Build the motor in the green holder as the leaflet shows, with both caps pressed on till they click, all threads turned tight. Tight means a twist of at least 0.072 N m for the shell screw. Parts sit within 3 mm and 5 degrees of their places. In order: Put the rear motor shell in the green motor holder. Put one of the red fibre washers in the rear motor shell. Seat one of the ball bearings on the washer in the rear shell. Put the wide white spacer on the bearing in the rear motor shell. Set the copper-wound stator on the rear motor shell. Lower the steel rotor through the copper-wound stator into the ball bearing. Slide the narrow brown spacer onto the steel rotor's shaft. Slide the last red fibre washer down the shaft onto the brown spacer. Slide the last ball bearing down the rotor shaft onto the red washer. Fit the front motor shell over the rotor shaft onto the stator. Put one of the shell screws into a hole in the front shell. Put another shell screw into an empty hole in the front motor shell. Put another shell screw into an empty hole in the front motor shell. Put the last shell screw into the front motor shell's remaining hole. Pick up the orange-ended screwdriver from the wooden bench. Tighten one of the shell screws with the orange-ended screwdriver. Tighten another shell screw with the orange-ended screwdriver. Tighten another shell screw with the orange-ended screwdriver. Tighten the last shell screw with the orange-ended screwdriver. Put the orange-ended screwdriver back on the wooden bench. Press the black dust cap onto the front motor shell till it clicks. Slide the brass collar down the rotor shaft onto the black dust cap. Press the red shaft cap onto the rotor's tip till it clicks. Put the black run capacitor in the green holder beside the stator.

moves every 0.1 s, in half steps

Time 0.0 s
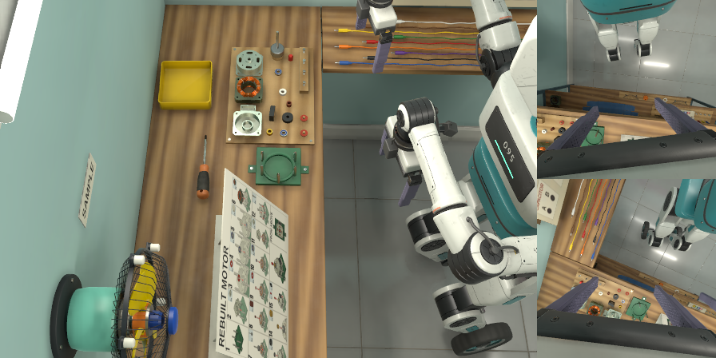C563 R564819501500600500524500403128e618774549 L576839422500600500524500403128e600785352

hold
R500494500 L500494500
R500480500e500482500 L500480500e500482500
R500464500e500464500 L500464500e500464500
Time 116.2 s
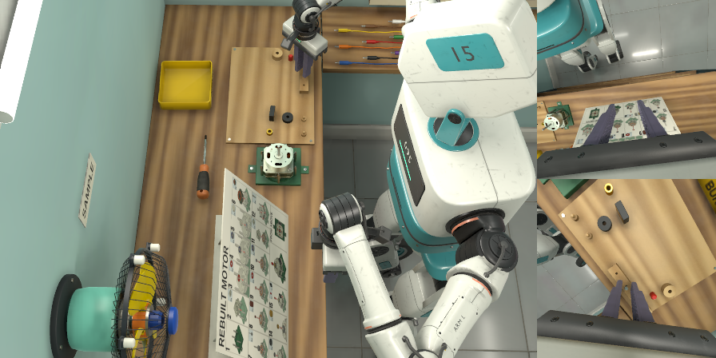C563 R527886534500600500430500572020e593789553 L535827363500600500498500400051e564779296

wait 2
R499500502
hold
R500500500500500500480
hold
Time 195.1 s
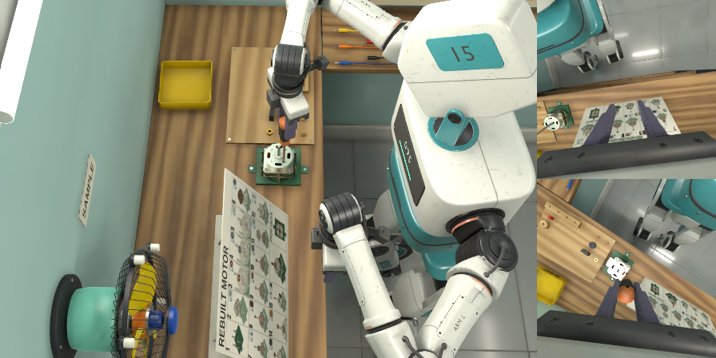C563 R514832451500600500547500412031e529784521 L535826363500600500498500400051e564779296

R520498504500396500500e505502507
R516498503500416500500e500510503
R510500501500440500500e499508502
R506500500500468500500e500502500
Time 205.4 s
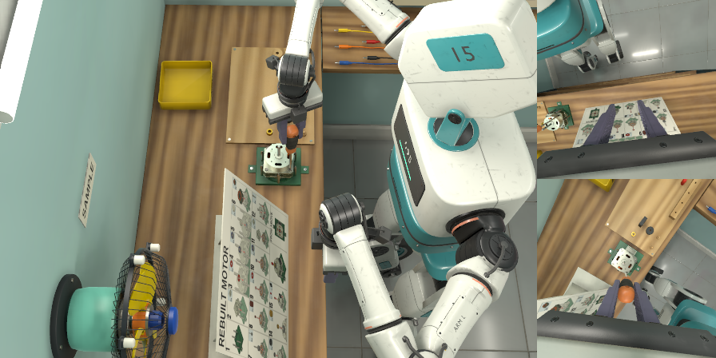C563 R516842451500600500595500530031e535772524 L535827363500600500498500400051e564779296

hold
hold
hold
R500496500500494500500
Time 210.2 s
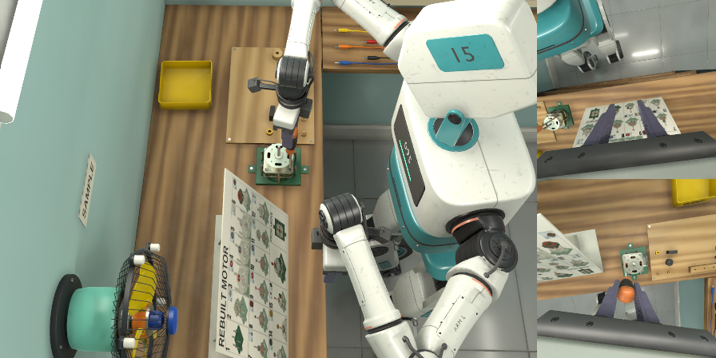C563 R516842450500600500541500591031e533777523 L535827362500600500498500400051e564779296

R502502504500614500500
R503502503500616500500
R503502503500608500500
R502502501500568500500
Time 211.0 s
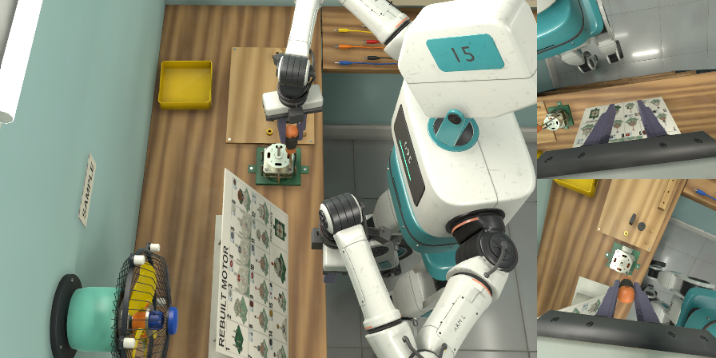C563 R516842451500600500598500520031e534774524 L535827362500600500498500400051e564779296

R500490500500482500500
R497490497500444500500e498496499
R497494497500406500500e496506499
R497498497500388500500
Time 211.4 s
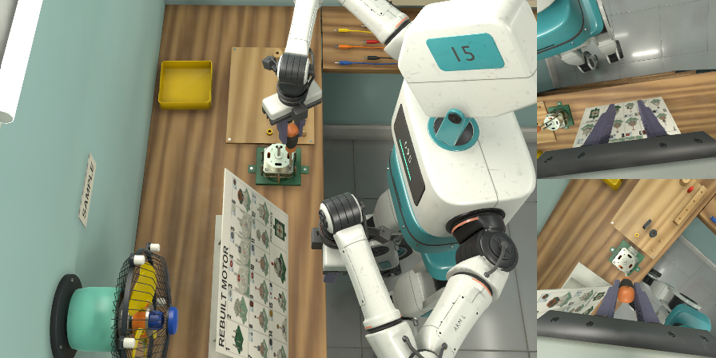C563 R516840451500600500588500548031e534774523 L535826363500600500498500400051e564779296

R495500496499386502500
R497500495499386502500e494510498
R498500496500386500500
R500498497500386500500
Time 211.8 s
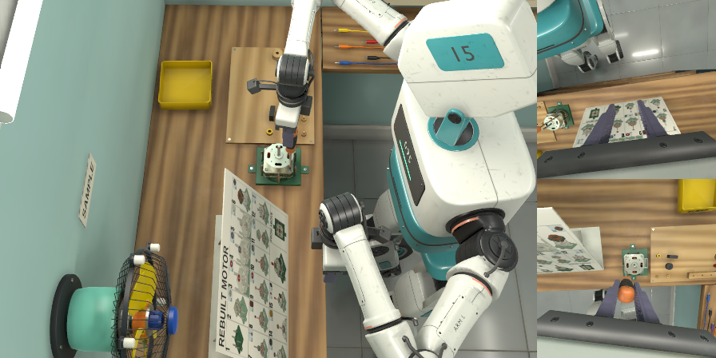C563 R515840450500600500511500599031e532777523 L535826363500600500498500400051e564779296

R501500496500386500500
R501500496500386500500e495508496
R503500497500386500500
R503498497500386500500
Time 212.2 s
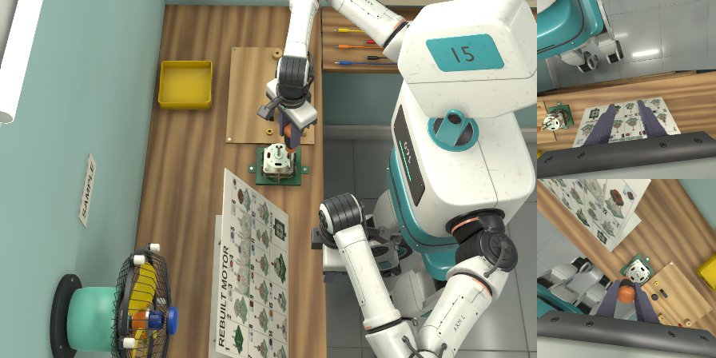C563 R516840449500600500432500573031e531780522 L535827362500600500498500400051e564779296

R504500498500386500500
R504500498500386500500e496510499
R504500498500386500500
R506500500500386500500
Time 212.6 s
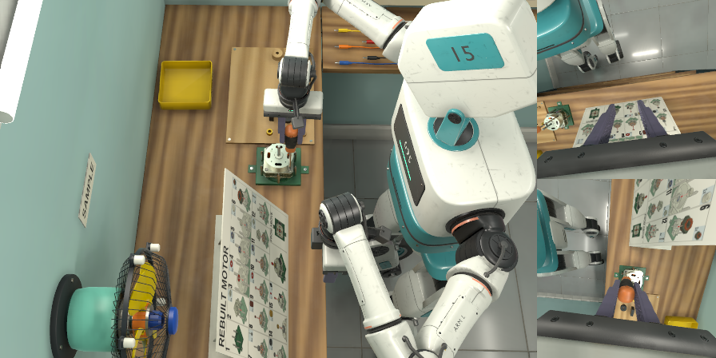C563 R516840449500600500400500496031e530783522 L535826363500600500498500400051e564779296

R504500501501386498500e497510500
R503500503501386498500
R503500503500386500500
R505500504500386500500
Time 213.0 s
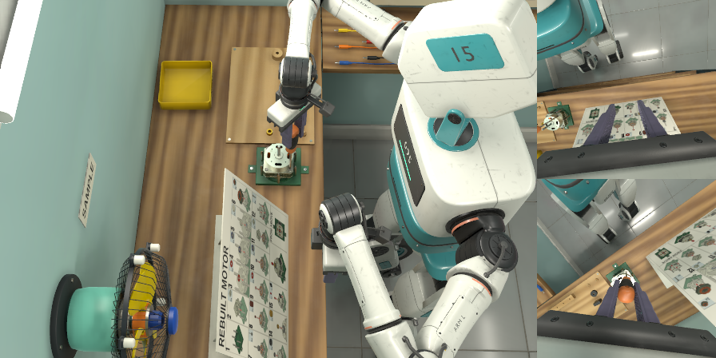C563 R517840449500600500438500422031e529786522 L535827362500600500498500400051e564779296

R503500505500386500500e502506504
R502504504500386500500
R499508504500394500500
R499508502501434498500
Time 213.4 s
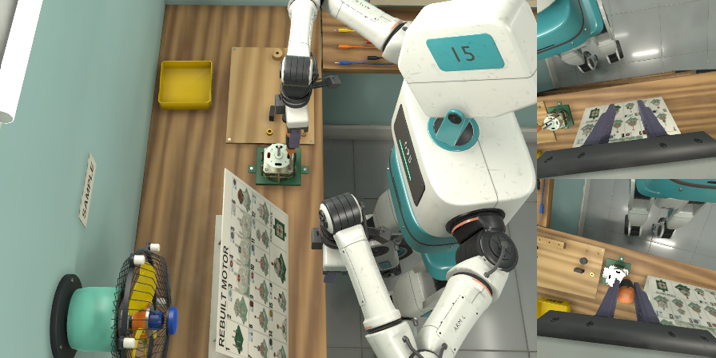C563 R518841450500600500517500401031e529789523 L535826362500600500498500400051e564779296

R500506500500484500500
R500502497502544501500
R500502497500592500500
R498502496500612500500e503486503
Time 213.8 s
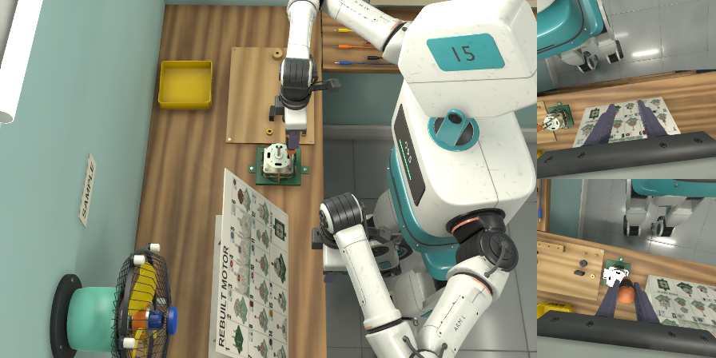C563 R518842450501600500492501400031e529789522 L535827362500600500498500400051e564779296

R498502496499614502500
R498502496500616503500
R497502497500616500500
R494502498500616500500e503488503
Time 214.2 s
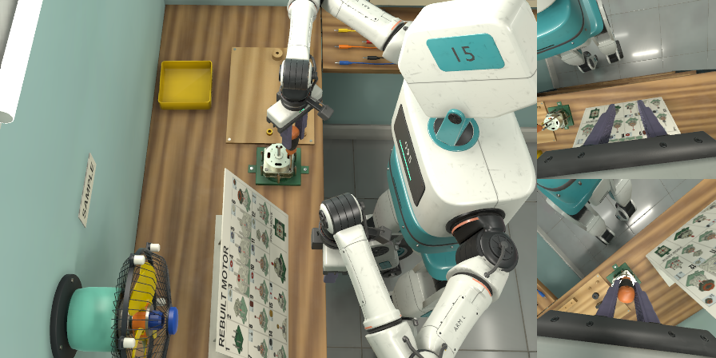C563 R517842449500600500419500442031e529786522 L535827362500600500498500400051e564779296

R496502499500616500500
R496502499502614501500
R494502500500614500500e504486501
R495502503500616500500
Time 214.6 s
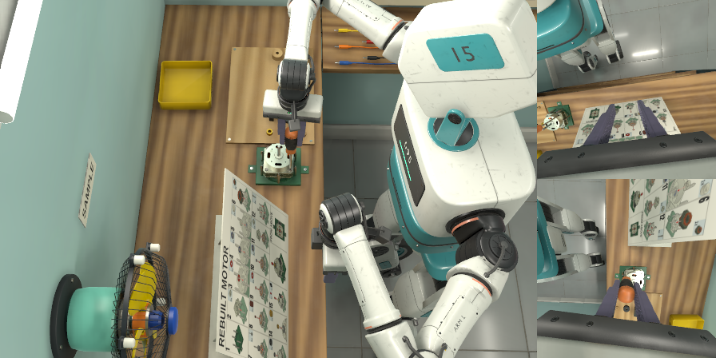C563 R516842448501600500403500524031e530783522 L535827362500600500498500400051e564779296

R495502503499616502500
R497502503500616503500
R497502503502616501500e504486501
R499502504500616500500
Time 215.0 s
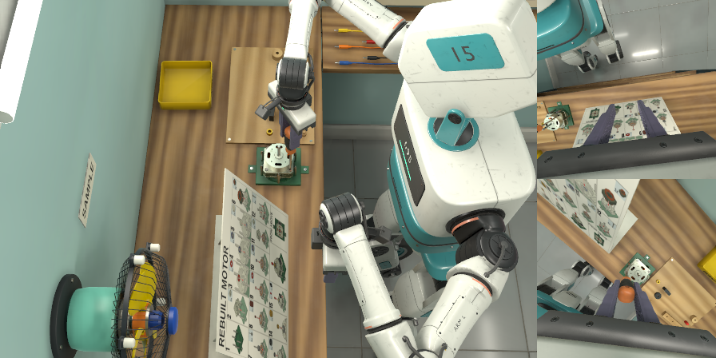C563 R516842449500600500447500585031e531781522 L535827363500600500498500400051e564779296

R499502504500616500500
R500502506500614500500e507486504
R502502504500614500500
R502502504500616500500
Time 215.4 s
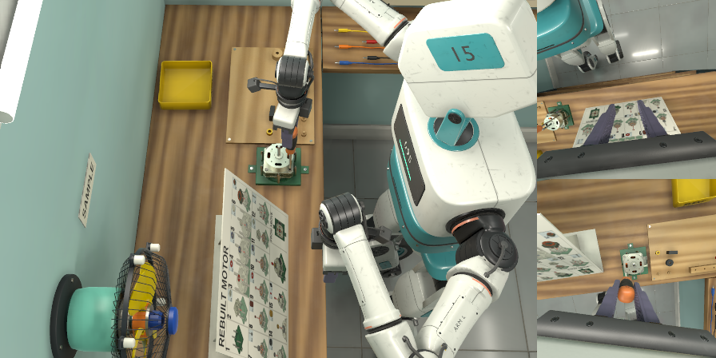C563 R515842450500600500540500592031e532778523 L535826363500600500498500400051e564779296

R503502503500616500500
R503502503500616500500e507484501
R503502503500608500500
R502502501500566500500
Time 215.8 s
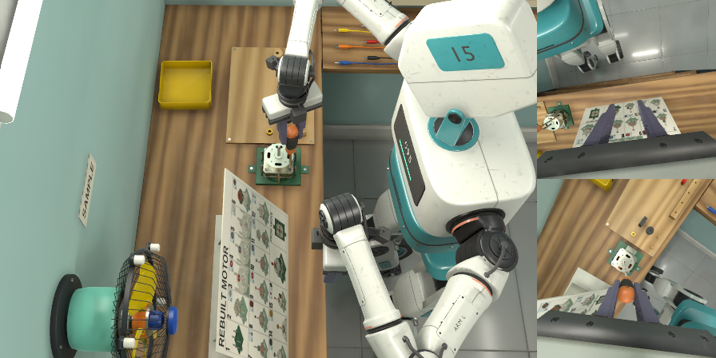C563 R516842451500600500595500530031e534775524 L535827362500600500498500400051e564779296

R500502500500524500500
hold
hold
R500496500500492500500
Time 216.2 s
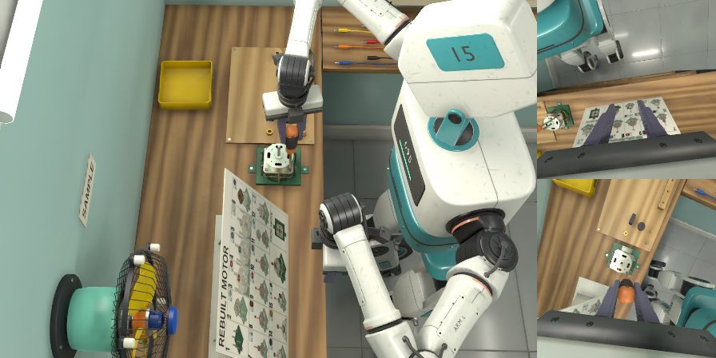C563 R516842451500600500598500519031e534775524 L535827362500600500498500400051e564779296

R500490500500480500500
R498490499500444500500
R497494497500406500500
R495498496500388500500e494512500
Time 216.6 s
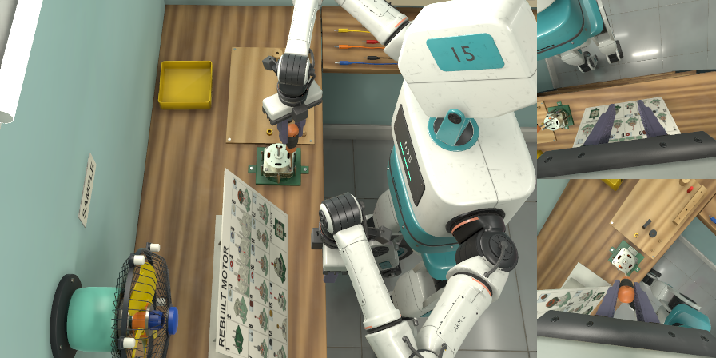C563 R516840451500600500582500557031e533776524 L535826363500600500498500400051e564779296

R495500496499386502500
R498500496499386502500
R498500496500386500500e494510498
R498500496500386500500
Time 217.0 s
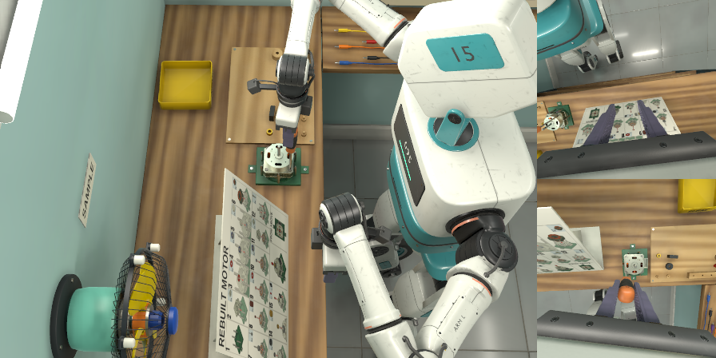C563 R515840450500600500511500599031e532779523 L535826363500600500498500400051e564779296

R501500496500386500500
R503500497500386500500e495508496
R503498497500386500500
R504498495500386500500
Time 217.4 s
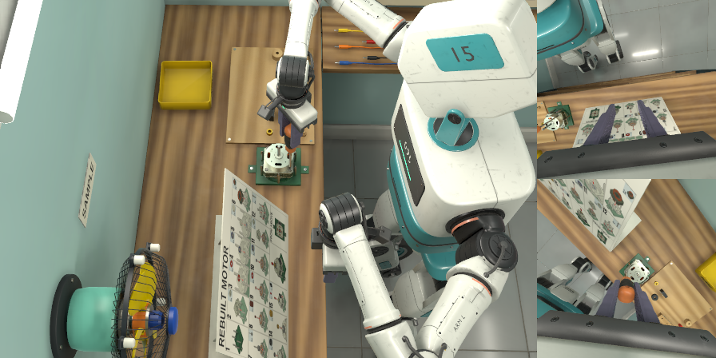C563 R516840449500600500432500573031e531781522 L535827363500600500498500400051e564779296

R504500495500386500500
R504500498500386500500e495510496
R504500501500386500500
R504500501500386500500
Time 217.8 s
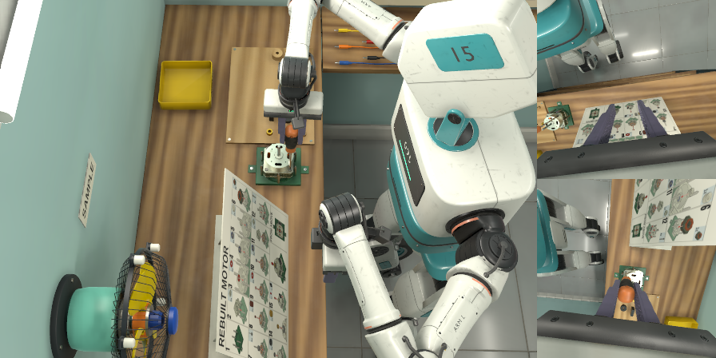C563 R516840448500600500400500507031e530784522 L535826363500600500498500400051e564779296

R504500501501386498500
R504500501501386498500e497506497
R503500503500386500500
R502500504500386500500
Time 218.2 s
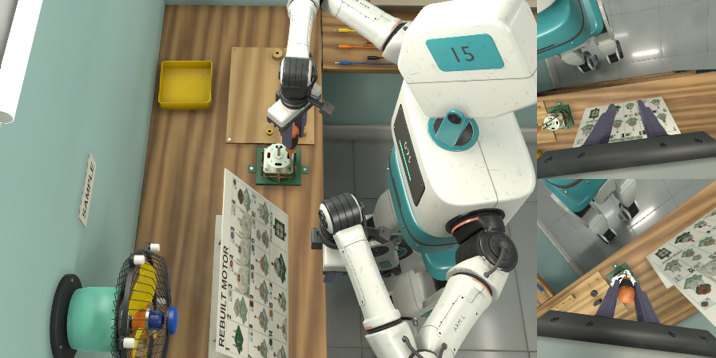C563 R517840449500600500438500422031e529786522 L535827362500600500498500400051e564779296

R502500504500386500500
R502504504500386500500e500512503
R500508506500394500500
R500508503500434500500
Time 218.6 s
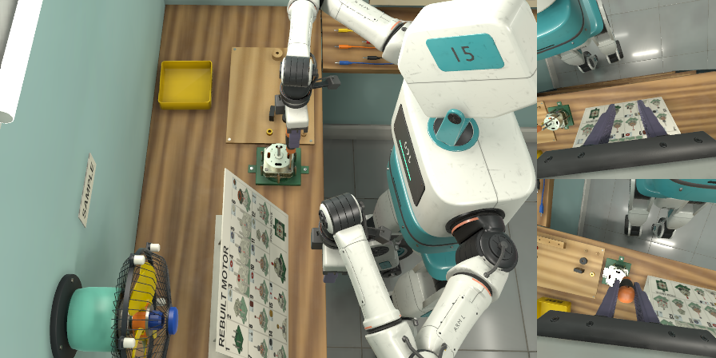C563 R518841450500600500517500401031e529790523 L535827362500600500498500400051e564779296

R500506500500484500500
R500504497502544501500
R498502496502592501500e500488500
R498502496500612500500
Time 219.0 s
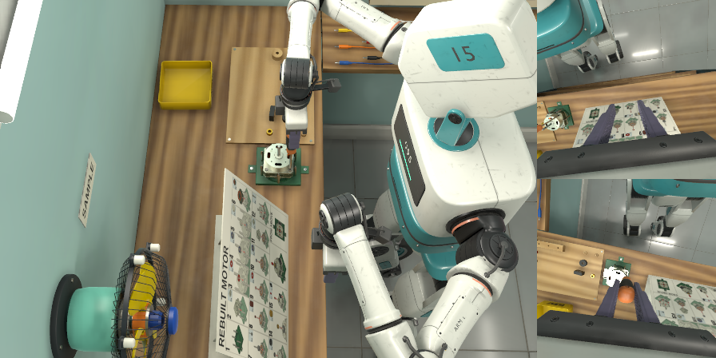C563 R518842450500600500492500400031e529789522 L535827362500600500498500400051e564779296

R498502496500616500500
R498502496500616500500e501488498
R497502497500616500500
R496502499500616500500
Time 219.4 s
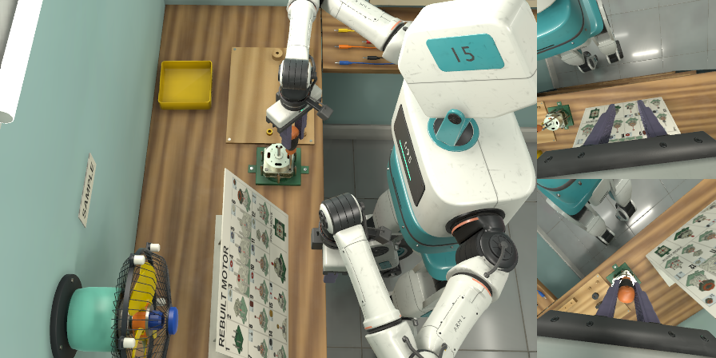C563 R517842449500600500419500442031e529787522 L535827362500600500498500400051e564779296

R496502499500614500500e503486500
R496502499500614500500
R494502500502616501500
R496502502500616500500
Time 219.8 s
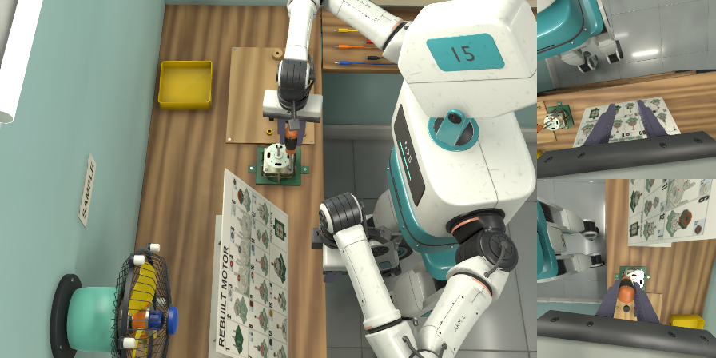C563 R516842448500600500403500524031e529784522 L535827363500600500498500400051e564779296

R496502502500616500500e506488505
R497502503500616500500
R497502503500616500500
R499502504500616500500
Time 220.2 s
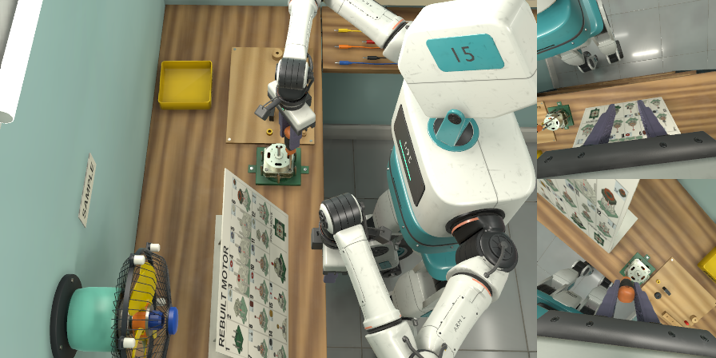C563 R515842449500600500456500590031e531782522 L535827362500600500498500400051e564779296

R499502504500614500500e507484504
R500502506500614500500
R502502504502616501500
R502502504502616501500
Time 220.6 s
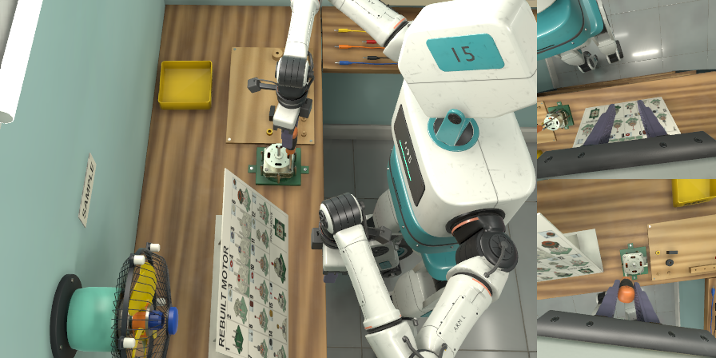C563 R516842450500600500540500592031e532779523 L535827363500600500498500400051e564779296

R502502504500616500500
R503502503500616500500e507484504
R503502503500606500500
R502502501500566500500
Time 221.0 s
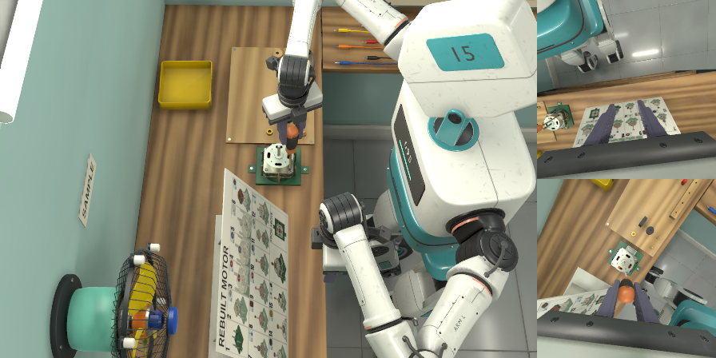C563 R516842451500600500595500531031e533776524 L535826363500600500498500400051e564779296

R500502500500524500500
hold
hold
R500496500500494500500
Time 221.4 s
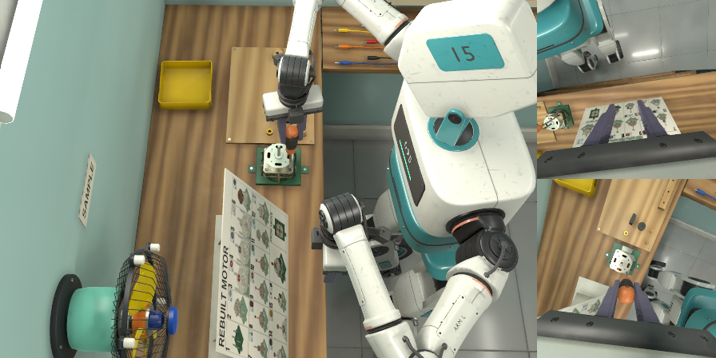C563 R516842451500600500598500520031e533776524 L535827362500600500498500400051e564779296

R500490500500480500500
R498490499500444500500
R494494498500406500500
R494498498500388500500e494510498
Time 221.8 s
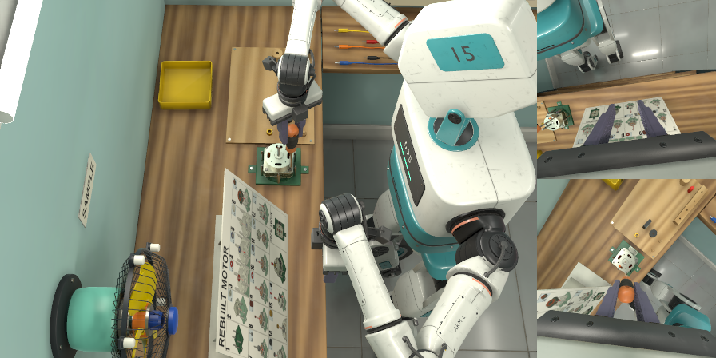C563 R516841451500600500582500557031e533777524 L535827362500600500498500400051e564779296

R495500496499386502500
R498500496499386502500
R501500496500386500500 L500500500
R500500494500386500500e494508495
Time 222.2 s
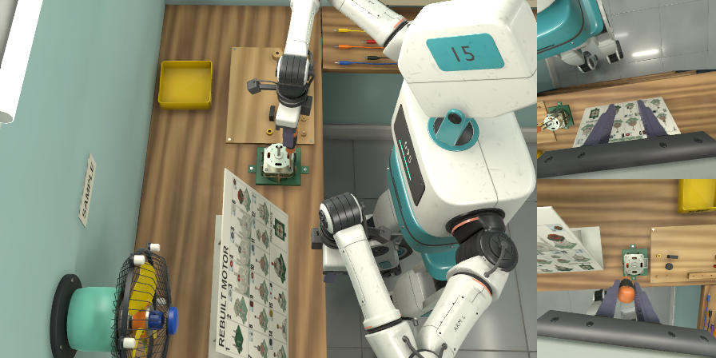C563 R515841450500600500510500599031e531780523 L535826363500600500498500400051e564779296

R500500494500386500500
R501498496500386500500
R503500497500386500500
R504500498500386500500e497508497
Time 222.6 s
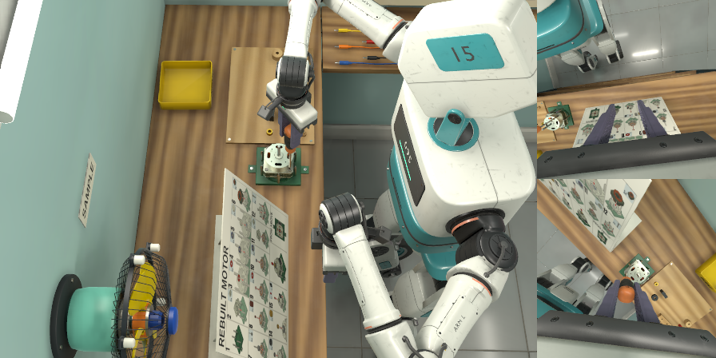C563 R516841449500600500431500573031e530783522 L535826362500600500498500400051e564779296

R504500498500386500500
R504498498500386500500
R504500498500386500500
R504500501500386500500e498506499
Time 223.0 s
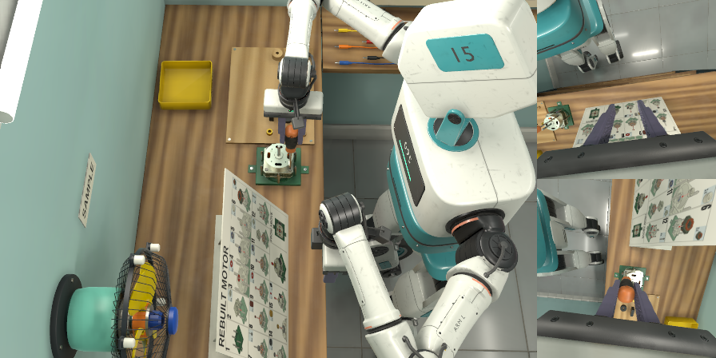C563 R517841448500600500400500495031e529785522 L535826363500600500498500400051e564779296

R504500501501386498500
R504498501500386500500
R503500503500386500500
R503500505500386500500
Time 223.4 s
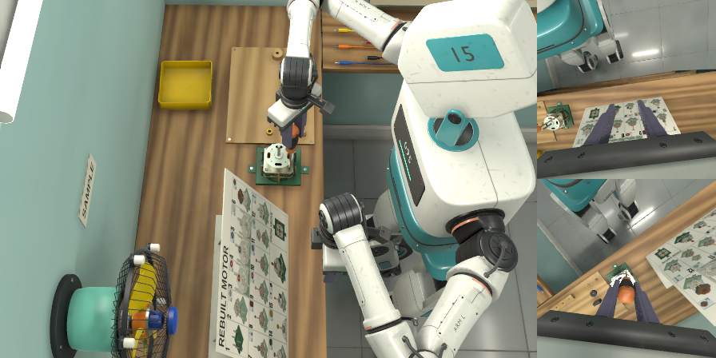C563 R517841449500600500438500421031e529788522 L535826362500600500498500400051e564779296

R503500505501386498500e499510502
R502504504501386498500
R500508503500394500500
R500510503500434500500
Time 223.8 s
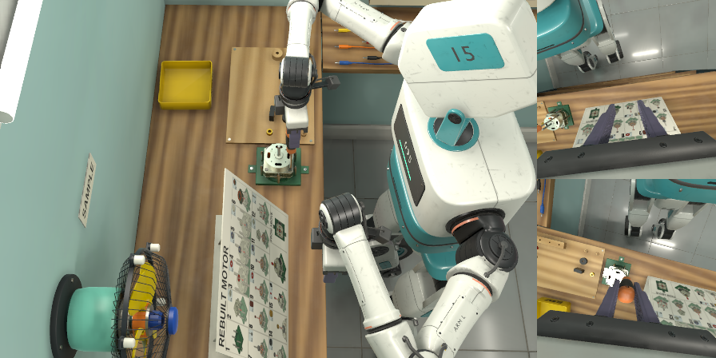C563 R518841450501600500508500400031e529791522 L535826362500600500498500400051e564779296

R499506502502484501500
R500502497500544500500e502492501
R500502497500592500500
R498502496500612500500
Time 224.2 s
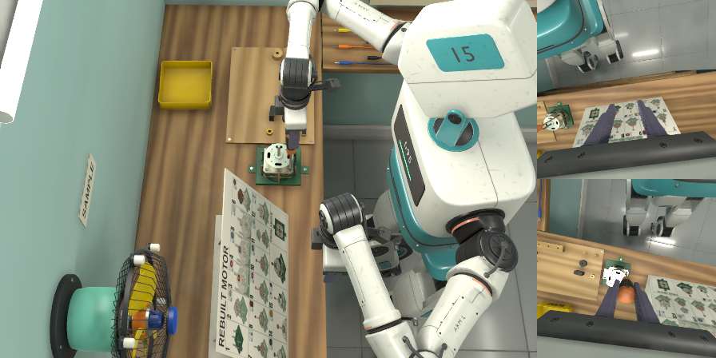C563 R518842450501600500492500400031e529790522 L535827362500600500498500400051e564779296

R498502496500614500500e501486498
R498502496502616501500
R497502497502616501500
R496502499500616500500
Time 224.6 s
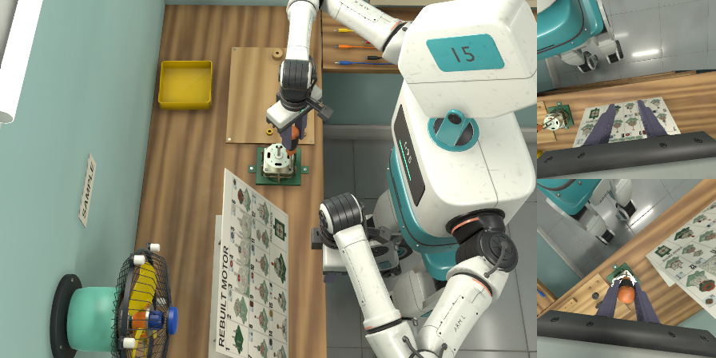C563 R517842449500600500419501442031e529788522 L535826362500600500498500400051e564779296

R496502499499616502500e505488504
R496502499500616500500
R494502500500614500500
R496502502500614500500
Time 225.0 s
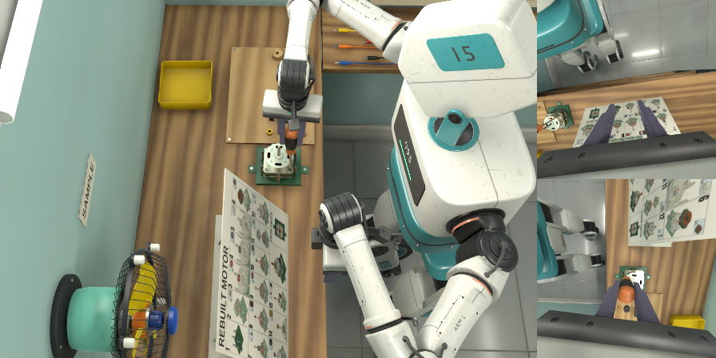C563 R516842449500600500403500524031e529785522 L535826362500600500498500400051e564779296

R496502502500616500500e506486505
R497502503500616500500
R497502503500616500500
R499502504500616500500
